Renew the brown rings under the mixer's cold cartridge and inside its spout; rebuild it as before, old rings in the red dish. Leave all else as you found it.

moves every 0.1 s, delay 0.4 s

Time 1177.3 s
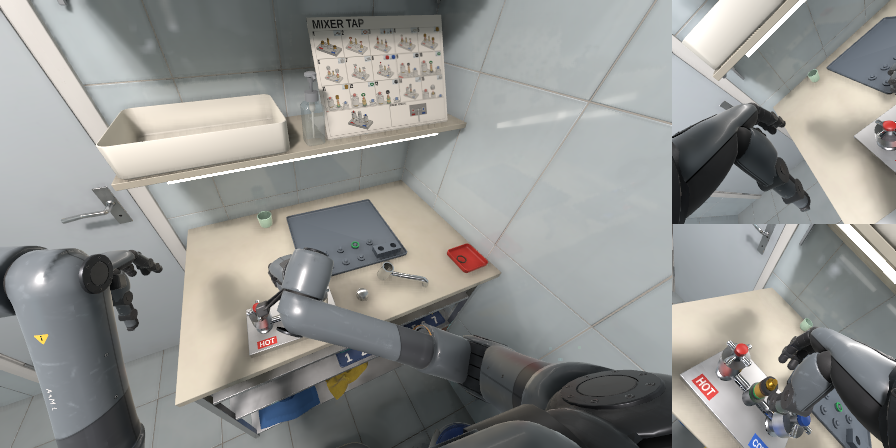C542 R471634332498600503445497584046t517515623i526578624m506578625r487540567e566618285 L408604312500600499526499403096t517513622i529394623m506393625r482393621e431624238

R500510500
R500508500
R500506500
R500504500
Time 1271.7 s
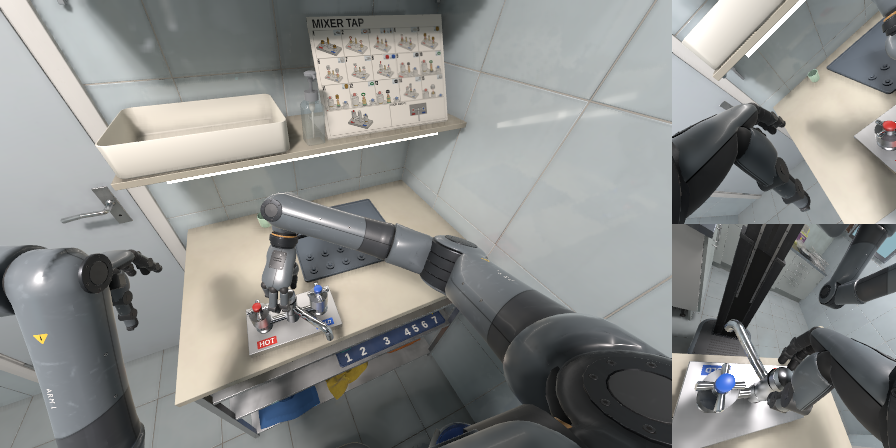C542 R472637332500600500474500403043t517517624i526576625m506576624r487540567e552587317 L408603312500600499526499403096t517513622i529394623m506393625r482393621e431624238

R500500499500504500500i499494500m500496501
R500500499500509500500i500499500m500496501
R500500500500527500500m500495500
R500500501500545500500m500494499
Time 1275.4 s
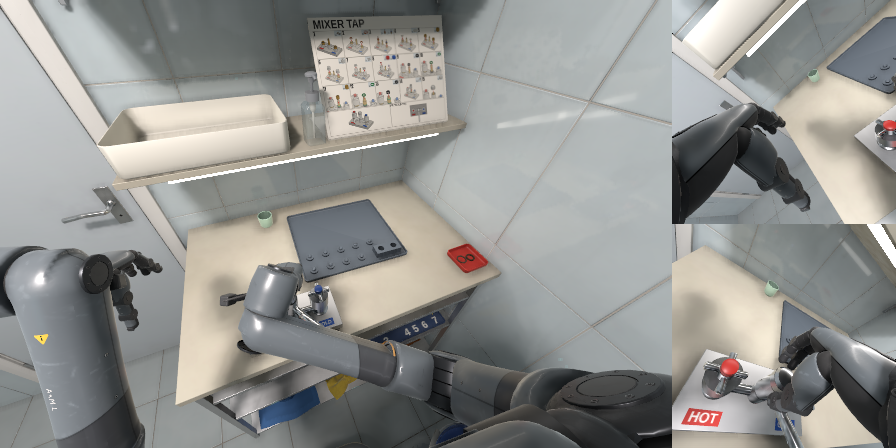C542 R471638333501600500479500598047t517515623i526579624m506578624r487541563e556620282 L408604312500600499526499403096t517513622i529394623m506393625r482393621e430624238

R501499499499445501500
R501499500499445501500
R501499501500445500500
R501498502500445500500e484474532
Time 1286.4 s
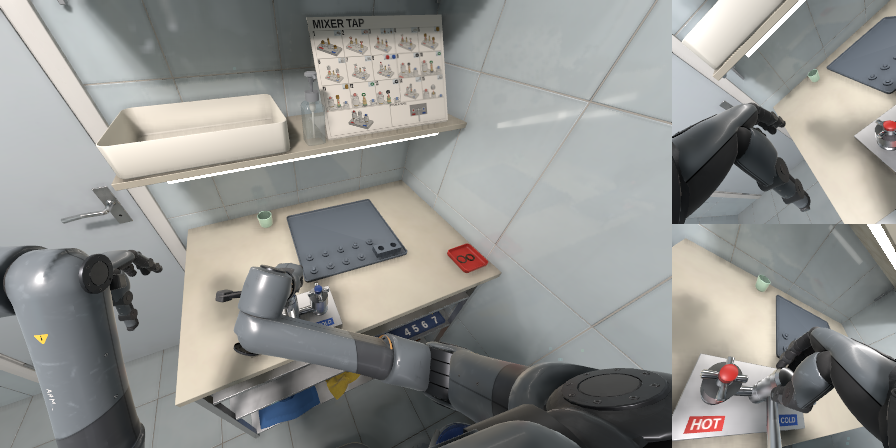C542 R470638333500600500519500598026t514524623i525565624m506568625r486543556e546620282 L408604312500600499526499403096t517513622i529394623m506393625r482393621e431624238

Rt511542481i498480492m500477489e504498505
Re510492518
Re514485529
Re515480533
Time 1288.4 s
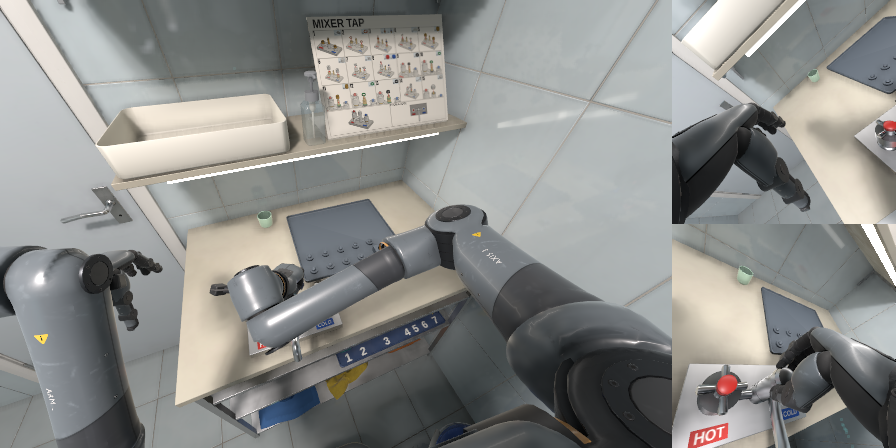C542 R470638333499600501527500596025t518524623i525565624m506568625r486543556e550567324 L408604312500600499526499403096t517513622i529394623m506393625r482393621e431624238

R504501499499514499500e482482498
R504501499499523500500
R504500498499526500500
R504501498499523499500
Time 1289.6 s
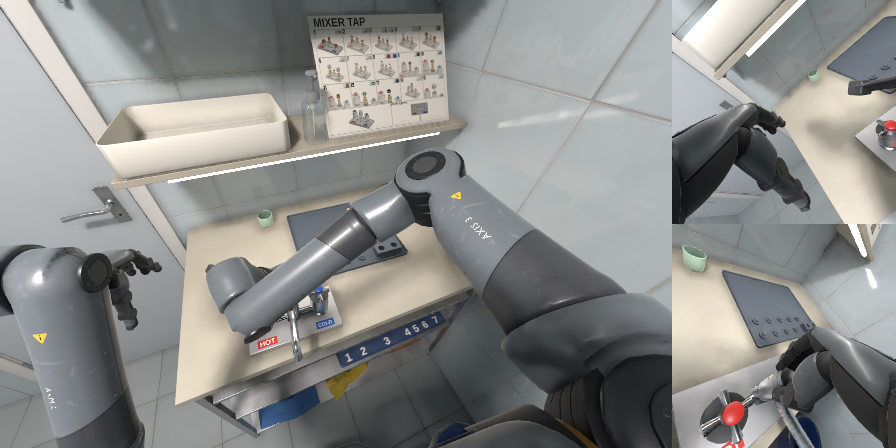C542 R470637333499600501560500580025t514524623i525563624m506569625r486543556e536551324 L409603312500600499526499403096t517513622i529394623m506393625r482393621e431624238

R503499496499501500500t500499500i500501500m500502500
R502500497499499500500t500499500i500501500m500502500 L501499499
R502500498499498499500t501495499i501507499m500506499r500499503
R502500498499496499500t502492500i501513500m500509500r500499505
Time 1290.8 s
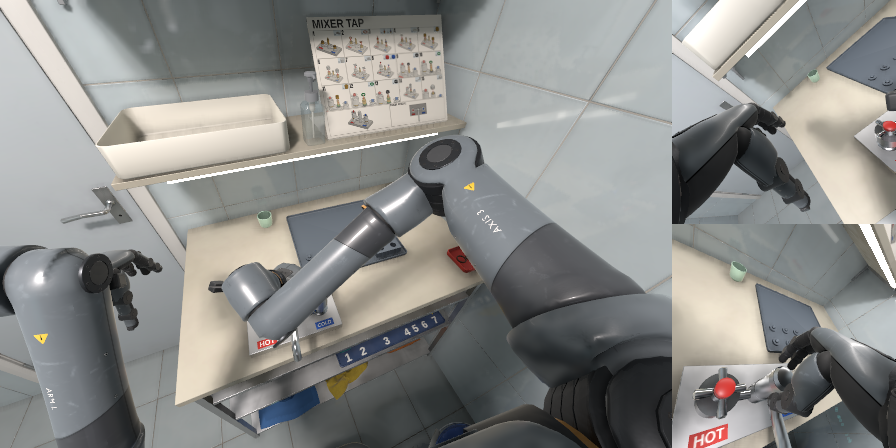C542 R470637333500600500513500599048t516515623i527580624m506579625r487541564e546544326 L408604312500600499526499403096t517513622i529394623m506393625r482393621e431624238

hold
hold
hold
hold
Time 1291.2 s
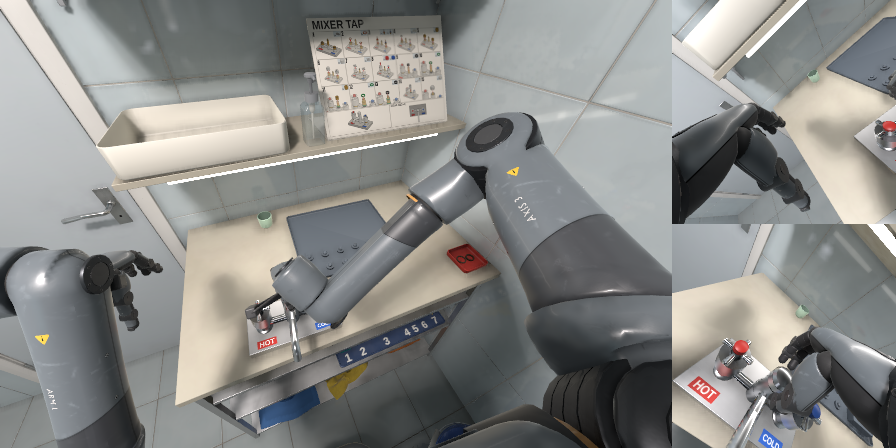C542 R470638333500600501447500585048t516514623i526579624m506579625r487540566e558539325 L408604312500600499526499403096t517513622i529394623m506393625r482393621e430624238

Rt501501501i500499501m500499500
Rt501505501i500495501m500495500
Rt500505500m500495500
Rt500505500i499494500m500495500
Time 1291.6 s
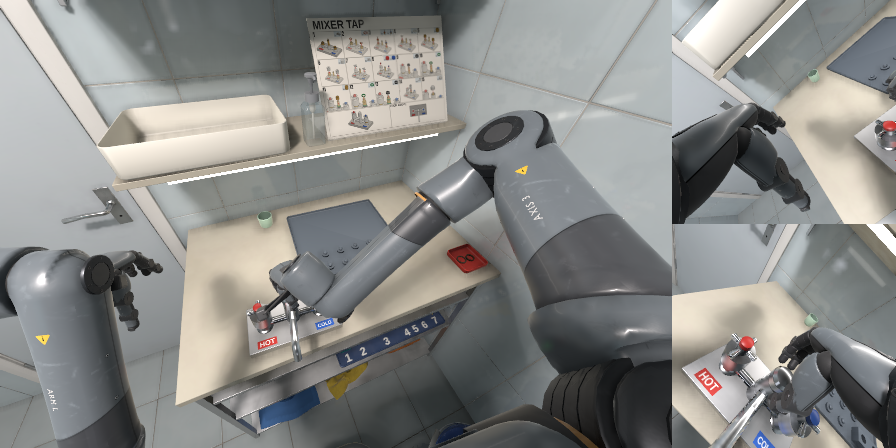C542 R470638332501600500445500583048t516514623i526579624m506579625r487540566e559539325 L408604312500600499526499403096t517513622i529394623m506393625r482393621e431624238

Rt500505500i499494500m500495500
Rt500504500i499493500m500495500
Rt500499500i499493500m500495500
Ri500498500m500495500
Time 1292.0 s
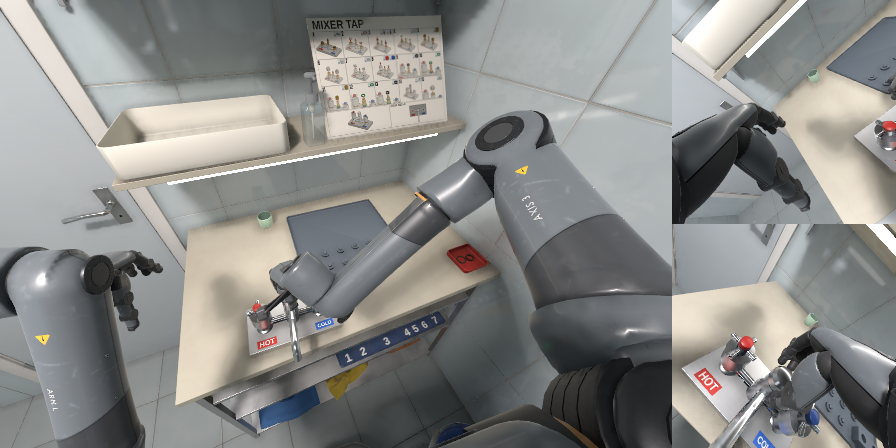C542 R470638332500600500445500583039t517519624i526575625m506574625r487540566e559539325 L408604312500600499526499403096t517513622i529394623m506393625r482393621e431624238

Rt500504499i500496499m500499499
R500500499500499500500t502523495i499489497m500492497r500500498
Rt503536488i499483494m500487494r500500497
Rt503533489r500500497
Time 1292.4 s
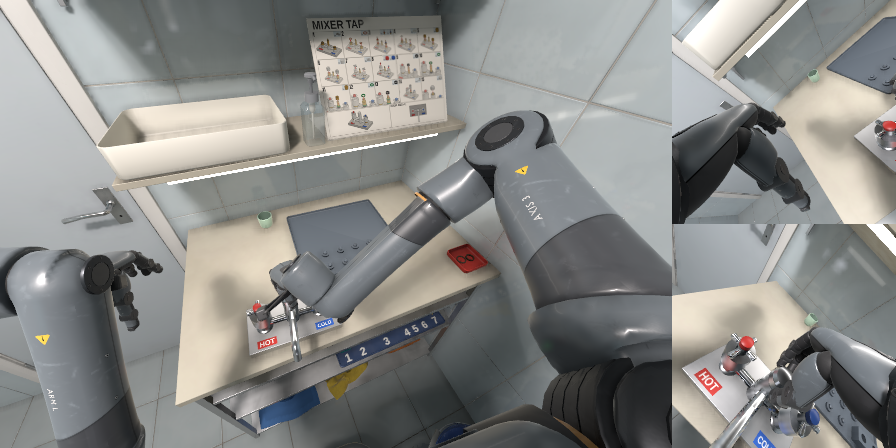C542 R470638333500600500445500583032t517520624i525569626m506569625r487540566e559539325 L408604312500600499526499403096t517513622i529394623m506393625r482393621e431624238

Rt504532489i498481494m500485494r500500497
R500499500500509500500r500500497
R500499500500520501500r500500497e486504501
R500500500500526500500t505533488r500500497
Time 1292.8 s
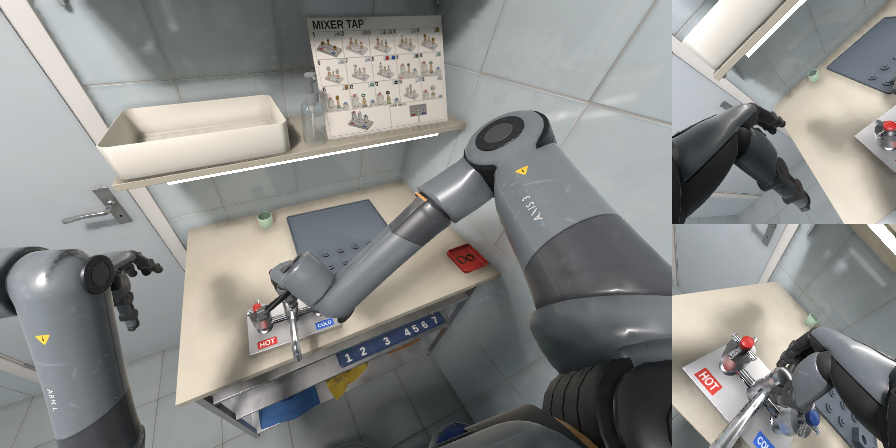C542 R470638332500600500444500583028t516523623i525568625m506568624r487540564e559539325 L408604312500600499526499403096t517513622i529394623m506393625r482393621e431624238

R501499501500527500500t507537486i498480493m500482493
R503499500500520500500t509541483i498479492m500479491r500501498
Rt512543481i498479492m500477490r500501498
R505499500500503499500
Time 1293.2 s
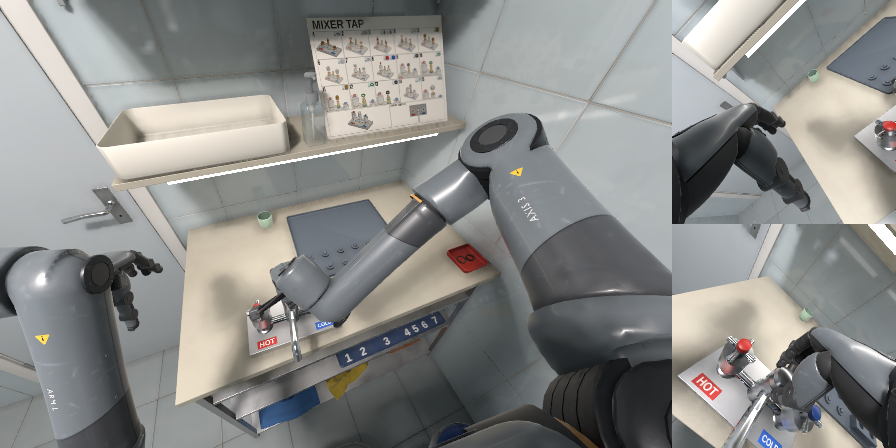C542 R470637332499600500461500592027t514523623i525566625m506568624r487540561e554541326 L408604312500600499526499403096t517513622i529394623m506393625r482393621e431624238

Rt515543481r500501499
Rt513538485i499482493m500479491r500501499
Rt506519496i499492498m500490497 L503499500
Rt499500500i500501500m500499500r500499501 L503499500
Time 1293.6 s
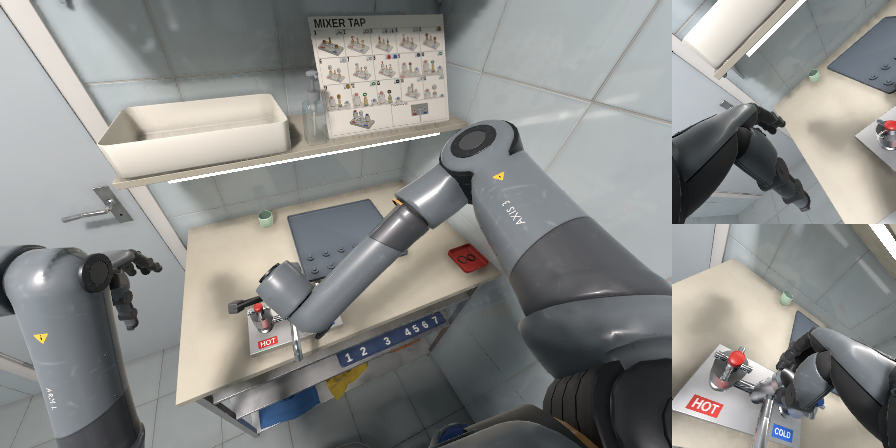C542 R470637332499600500481500598025t510524623i525564624m506569624r487541558e552542326 L409604312500600499526499403096t517513622i529394623m506393625r482393621e431624238

Rt499499500m500501500r500499501
Rt500499500i500501500m500501500
Rt500499499i500501499m500501499 L501499499
R503501500t500497499i500502499m500503499
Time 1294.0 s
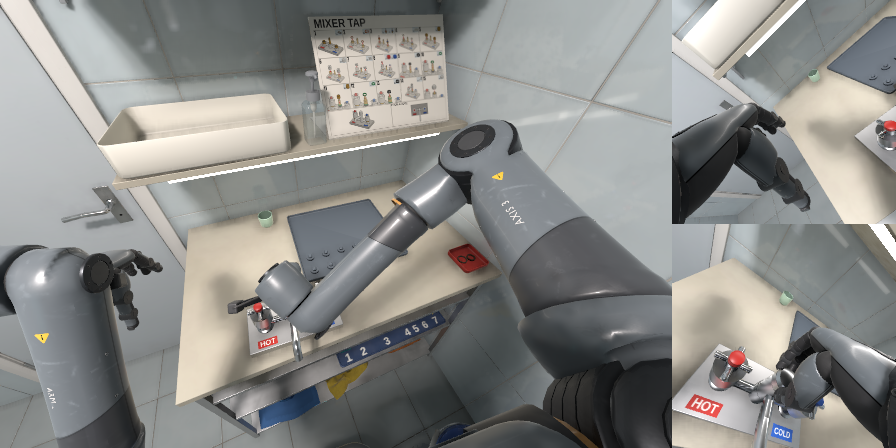C542 R470637332500600500481500598028t510523623i525565625m506570625r487542557e551542326 L409604313500600499526499403096t517513622i529394623m506393625r482393621e431624238

Rt503491500i501509499m500509499r500499504
Rt505491501i501514500m500511500r500499506
R501500500t505494501i501513500m500506500r500499506
Ri500504500m500500501r500500505
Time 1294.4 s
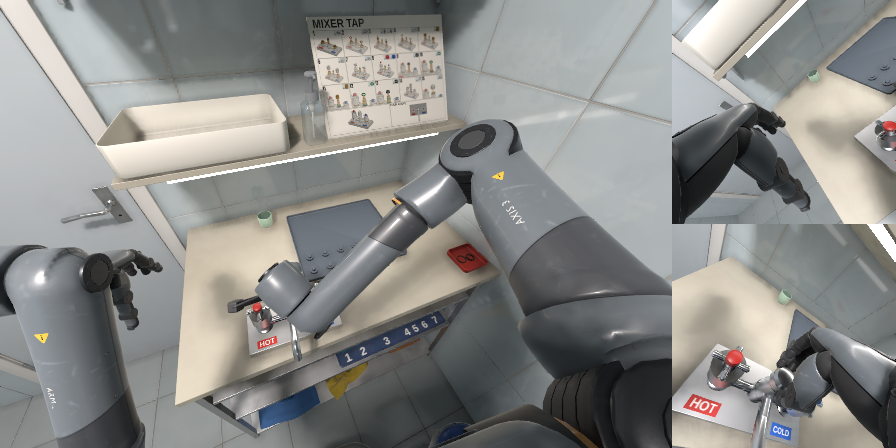C542 R470637332500600500483500598033t510521623i526569625m506573624r487541558e551542326 L409603312500600499526499403096t517513622i529394623m506393625r482393621e431624239

Rt502500500i500499500m500498500 L499500499
Ri500497500
R499493500
R500484500 L501500500
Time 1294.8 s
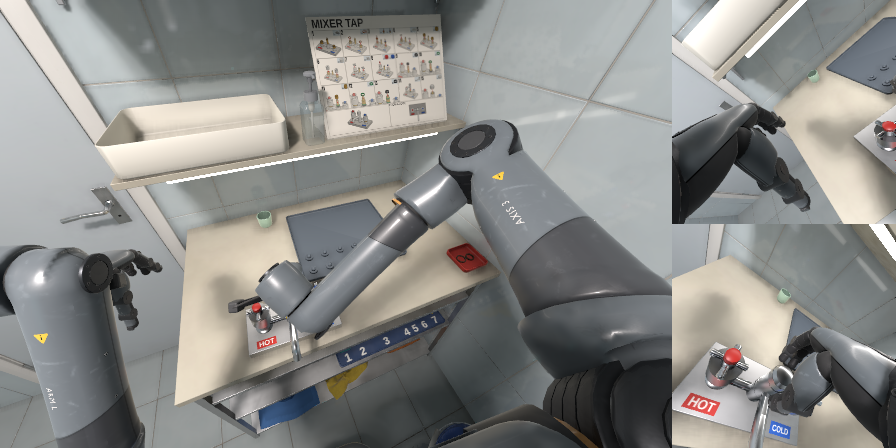C542 R470637332500600500483500599053t515513623i527583624m506582625r487540565e551542326 L408603312500600499526499403096t517513622i529394623m506393625r482393621e430624239

R504479502e509484498
R509479504500498500500e515482497
R519481511500494500500e528482494
R530484518500489500500e544483490
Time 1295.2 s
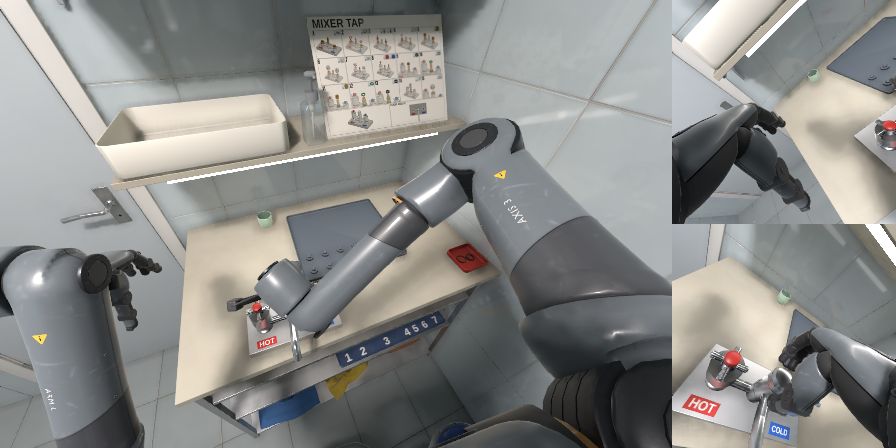C542 R470634332500600500483500599050t516513623i527580624m506580624r487540566e552541326 L408603312500600499526499403096t517513622i529394623m506393625r482393621e430624238

R539486523500485500500e555485484
R543488526500483500500e558486478 L501499501
R542490525499483501500e554489474
R538490523500485501500e545491474
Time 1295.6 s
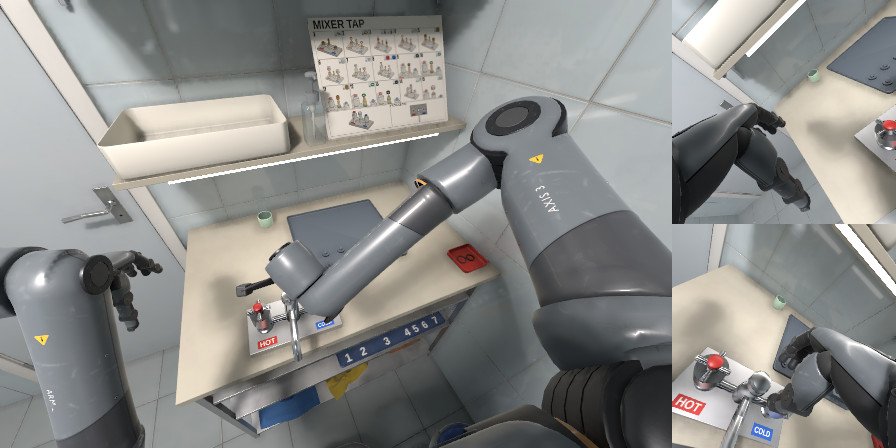C542 R478626337500600500474500597050t516513623i527580624m506580624r487540566e564533323 L409604312500600499526499403096t517513622i529394623m506393625r482393621e431624238

R532493519500489500500
R525498516500493499500
R515500510500496500500
R506500504500499500500
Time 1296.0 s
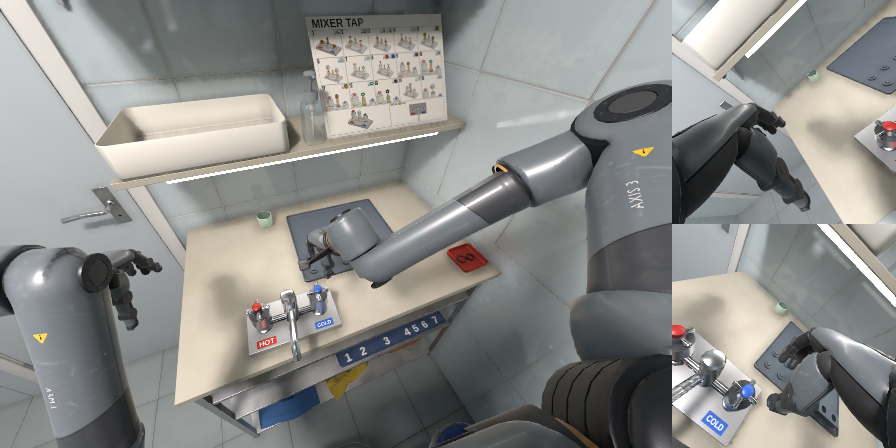C542 R496621348499600500451500587050t516513623i527580624m506580624r487540566e586528312 L408603312500600499526499403096t517513622i529394623m506393625r482393621e430624238

hold
hold
hold
hold
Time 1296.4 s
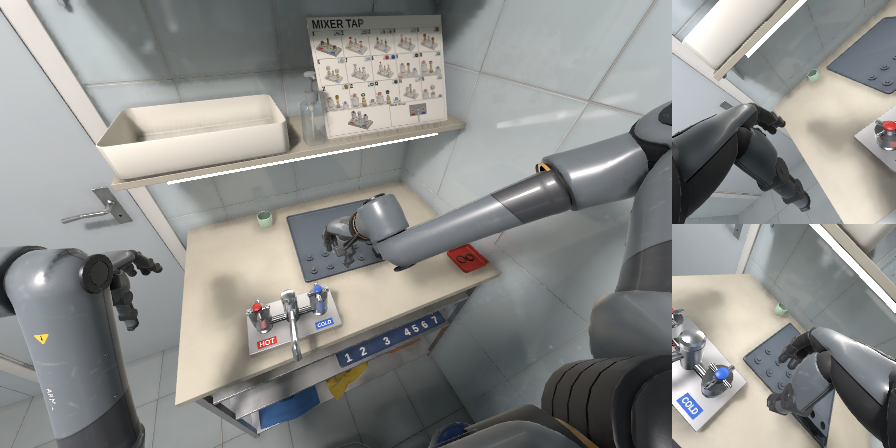C542 R504621352500600500445500583050t516513623i527580624m506580624r487540566e593528308 L408604312500600499526499403096t517513622i529394623m506393625r482393621e430624238

hold
hold
hold
R500500500
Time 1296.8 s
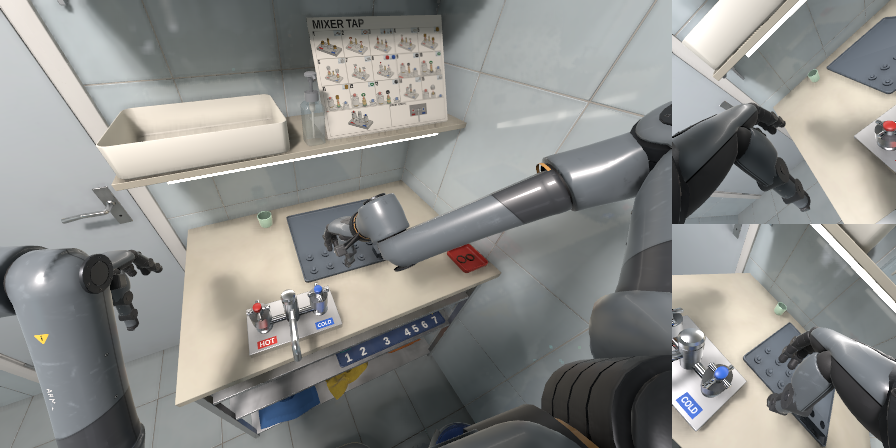C542 R504621352500600500445500584050t516513623i527580624m506580624r487540566e593528308 L408604312500600499526499403096t517513622i529394623m506393625r482393621e431624238

hold
hold
hold
hold
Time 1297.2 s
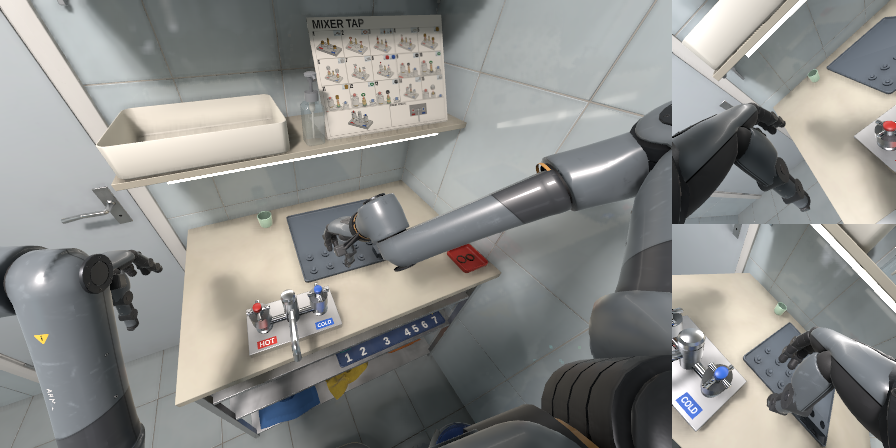C542 R504621352500600500445500584050t516513623i527580624m506580624r487540566e593528308 L408604312500600499526499403096t517513622i529394623m506393625r482393621e430624238

hold
hold
hold
hold
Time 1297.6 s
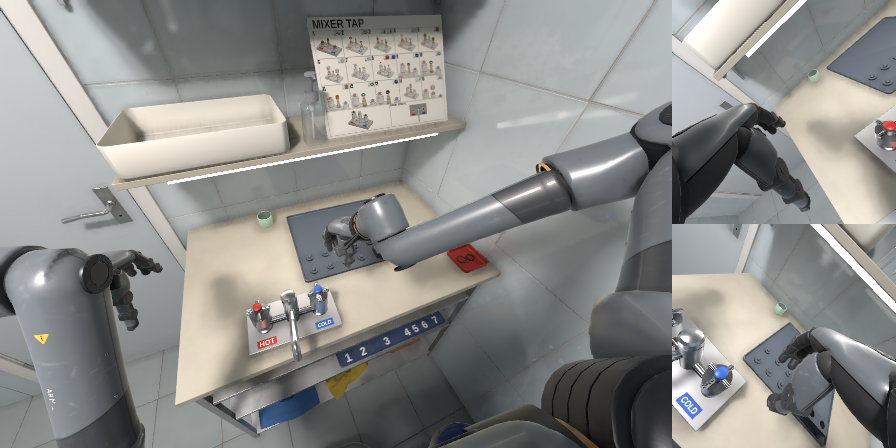C542 R504621352500600500445500584050t516513623i527580624m506580624r487540566e593528308 L408604312500600499526499403096t517513622i529394623m506393625r482393621e430624238

done
